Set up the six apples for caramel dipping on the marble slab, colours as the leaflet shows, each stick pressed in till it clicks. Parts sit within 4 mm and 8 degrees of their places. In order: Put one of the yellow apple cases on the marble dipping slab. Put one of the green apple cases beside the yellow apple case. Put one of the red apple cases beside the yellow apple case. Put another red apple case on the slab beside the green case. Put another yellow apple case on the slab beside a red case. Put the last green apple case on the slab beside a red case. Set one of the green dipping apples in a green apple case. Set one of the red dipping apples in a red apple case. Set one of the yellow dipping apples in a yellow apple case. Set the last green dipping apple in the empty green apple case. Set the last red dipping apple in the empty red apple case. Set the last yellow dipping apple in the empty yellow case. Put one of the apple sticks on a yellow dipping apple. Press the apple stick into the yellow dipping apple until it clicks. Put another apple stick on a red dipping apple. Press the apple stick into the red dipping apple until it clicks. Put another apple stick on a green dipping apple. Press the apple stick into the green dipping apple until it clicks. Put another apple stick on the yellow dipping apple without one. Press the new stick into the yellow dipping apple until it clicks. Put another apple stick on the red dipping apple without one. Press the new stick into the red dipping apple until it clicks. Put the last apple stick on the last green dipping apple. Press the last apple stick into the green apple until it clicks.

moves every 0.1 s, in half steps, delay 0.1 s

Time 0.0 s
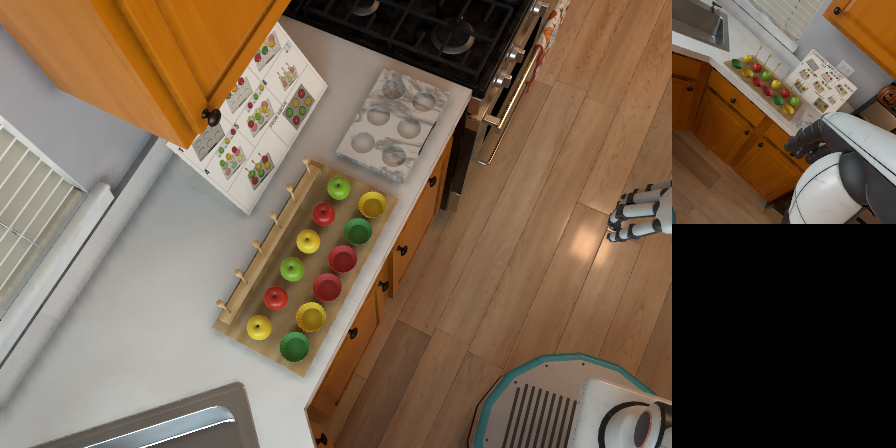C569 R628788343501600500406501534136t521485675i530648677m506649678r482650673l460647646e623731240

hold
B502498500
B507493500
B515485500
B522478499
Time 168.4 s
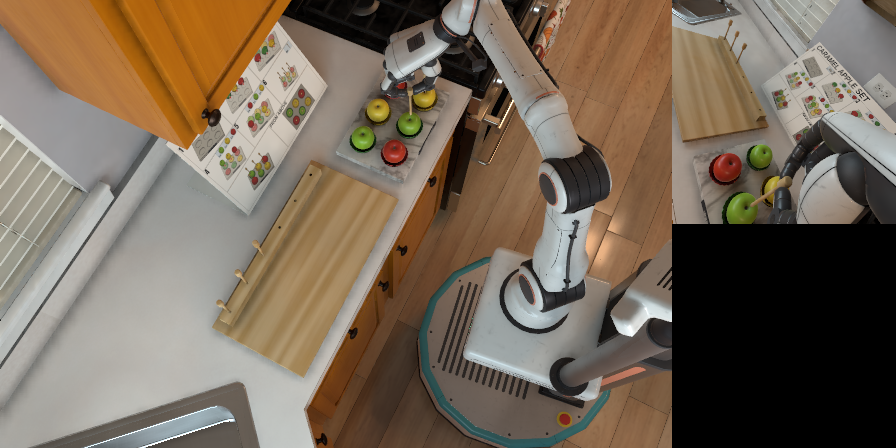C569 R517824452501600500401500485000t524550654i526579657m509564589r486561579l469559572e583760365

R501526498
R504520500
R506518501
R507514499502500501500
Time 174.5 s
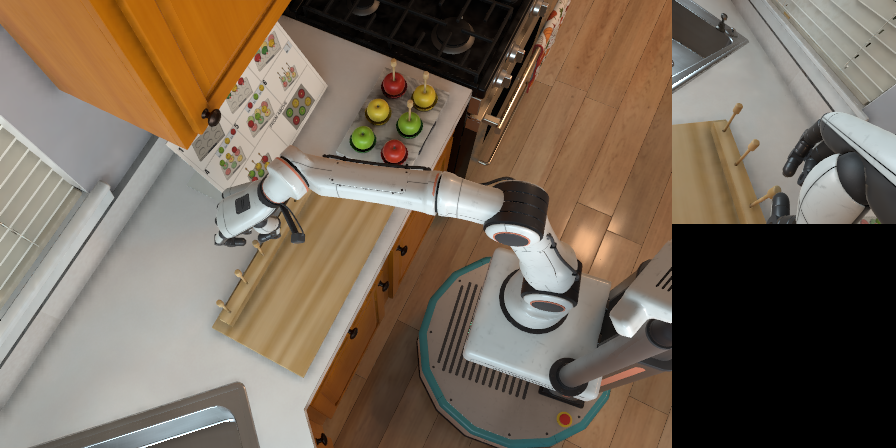C569 R425833367500600500401500485012t524543655i525590657m509562605r486557594l470555585e558763351

hold
hold
R504496502
R505496503
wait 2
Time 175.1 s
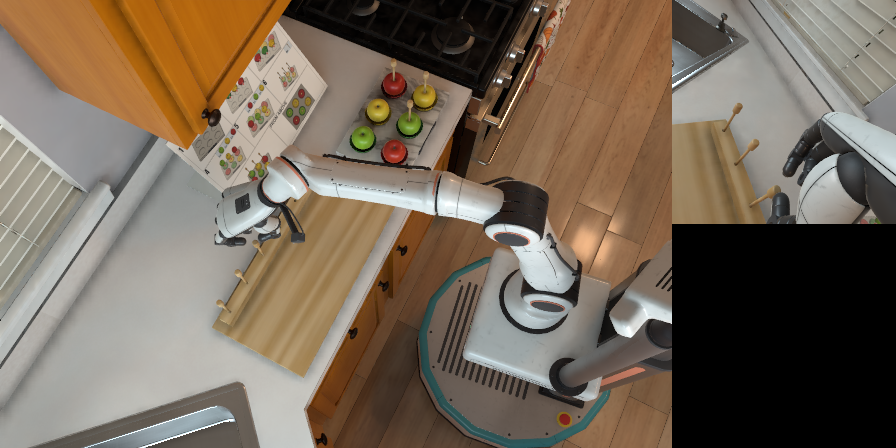C569 R426832368500600500401500485012t524543655i525590657m509562605r486557594l470555585e558763351

hold
R502516501
R502534501
R502536501
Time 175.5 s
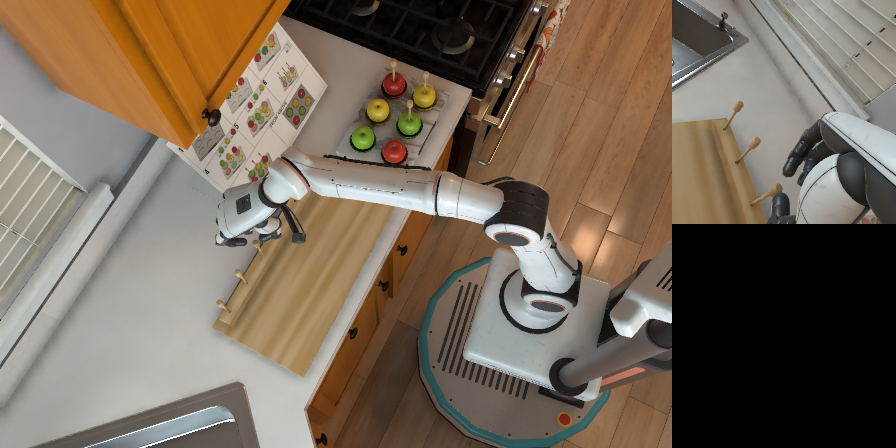C569 R426836368500600500401500485012t524543655i525590657m509562605r486557594l470555585e558764351

R503522499
R503510499
hold
hold
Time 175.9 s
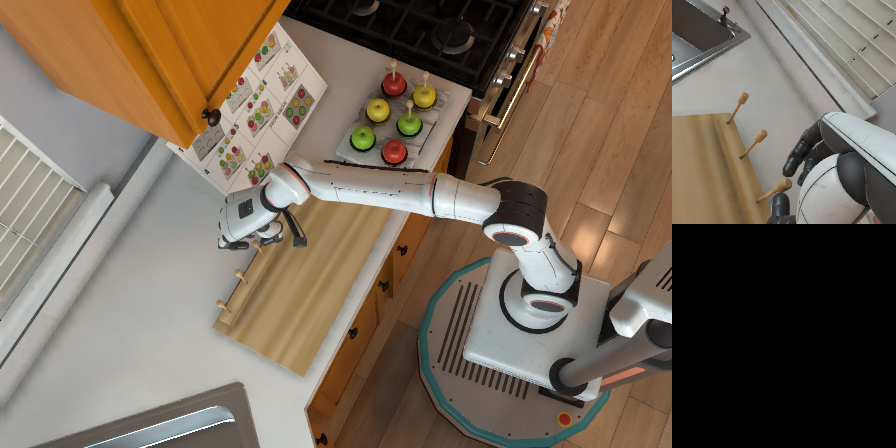C569 R426840368500600500401500485012t524543655i525590657m509562605r486557594l470555585e558764351

hold
Rt500504500i500495500
R502500501
Ri500495500
Rt501503500i501495500
Rt500503500i500495500
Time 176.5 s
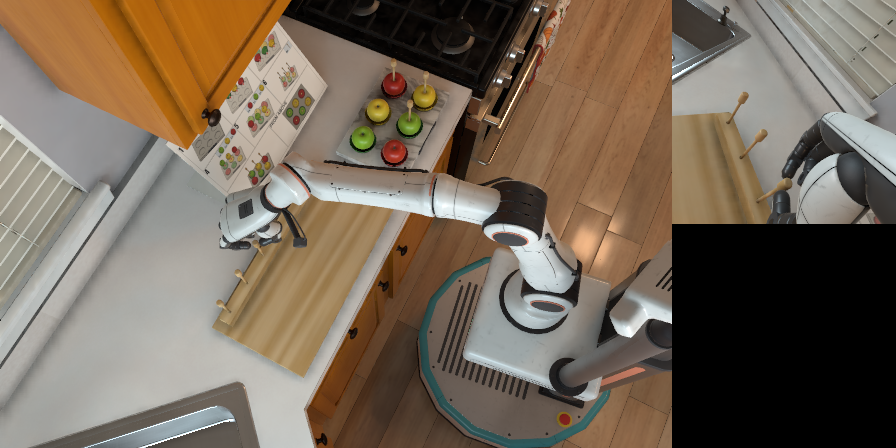C569 R425840368500600500401500485006t524547655i525586657m509562605r486557594l470555585e557764351

Rt500503500i500495500
Rt500504500i501495500
Rt500501499i500498499
Rt501505497i501495497m500500497r500501497l500501497
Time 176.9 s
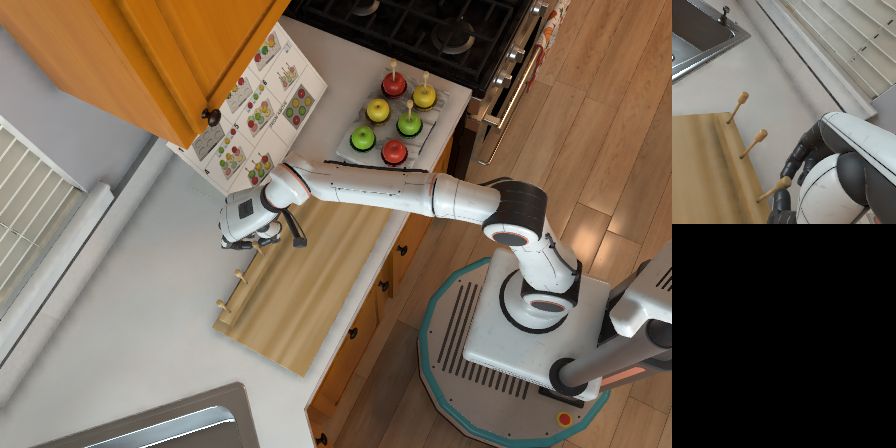C569 R425840368500600500401500485000t524550656i526581658m509562605r486557594l470555585e558764351

Rt501508495i501491495m500499495r500500496l501500496
R505496498t501510495i502491495r500500496l501501496
R508490498t501511496i502490495m500500495r500500496l501501496
R507478499i502490495m500500495r500500496l501501496
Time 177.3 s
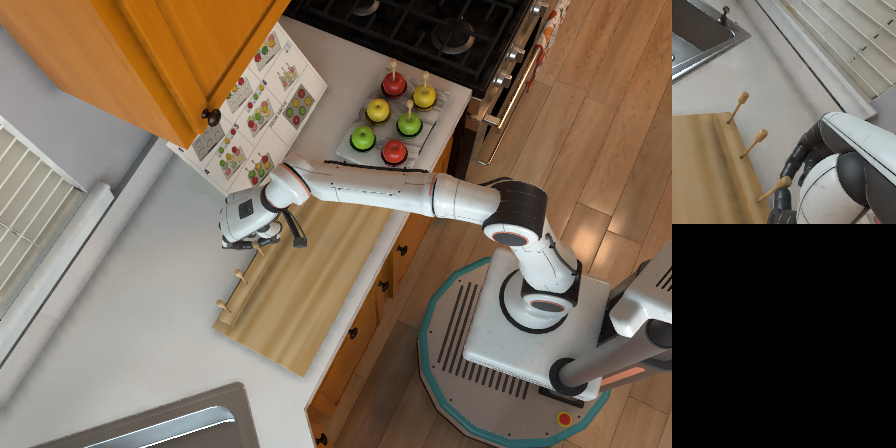C569 R426840368500600500401500485000t524550654i526579656m509561601r486557590l470556581e558764351

R504468500m500500496r500500496
R503460499t502511495i502489495m500500496r500501496l500501497
R503456499m500500496r499501496l500501497
R502454501m500500496r499501496l500501497
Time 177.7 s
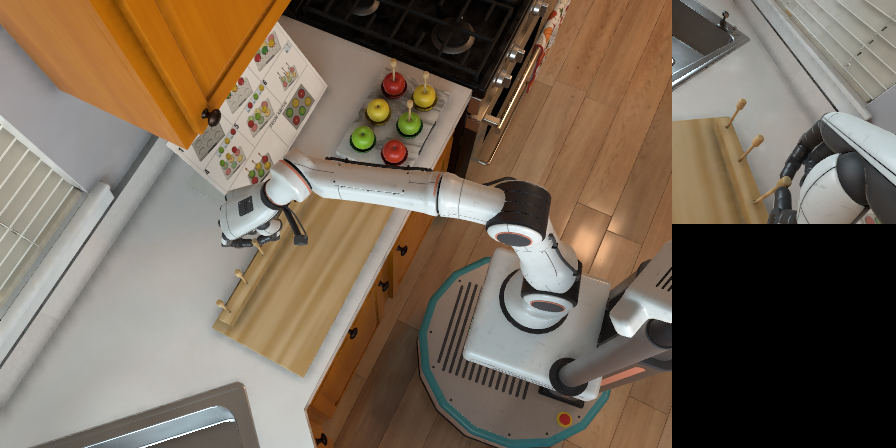C569 R426834367500600500401500485000t524551654i526579656m510561595r487557585l470557577e559763351

R506458506m500501497r499501497l500501497
R523458526
R542456549m500502498r500502498l500501498
R557470571
